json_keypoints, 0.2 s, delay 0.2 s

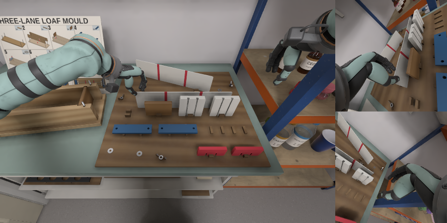R 465 -255 251, 1 0 -100, 98 -18 1, 36, tips 12 15 104, 18 64 105, 3 64 105. L 549 99 125, 7 -6 -100, -72 68 -9, 17, tips 13 -25 104, 18 -53 105, 3 -54 105. Base. Head 0 40. Camera 164 0 468, 65 0 -76, 0 -100 0
{"right": {"points": [464.8, -255.2, 371.2, 437.7, -250.4, 251.1, 493.3, -260.3, 251.4], "thumb": [12.5, 14.7, 104.2], "index": [18.3, 63.6, 105.4], "middle": [3.4, 63.8, 105.1]}, "left": {"points": [541.2, 106.3, 244.7, 535.8, 111.1, 123.6, 562.3, 86.2, 126.9], "thumb": [12.7, -24.5, 104.3], "index": [17.6, -53.0, 104.9], "middle": [3.2, -54.3, 104.7]}, "base": [0.0, 0.0, 0.000], "head": [0.000, 0.699]}

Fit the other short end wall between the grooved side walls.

{"right": {"points": [465.0, -255.5, 371.0, 437.9, -250.7, 250.9, 493.5, -260.6, 251.2], "thumb": [12.4, 14.8, 104.2], "middle": [3.4, 63.9, 105.1]}, "left": {"points": [518.5, 53.7, 242.2, 523.3, 53.2, 120.9, 558.7, 46.4, 127.9], "thumb": [12.8, -24.7, 104.8], "index": [17.6, -54.2, 104.9], "middle": [3.2, -54.3, 105.8]}, "base": [0.0, -0.1, 0.000], "head": [-0.001, 0.699]}
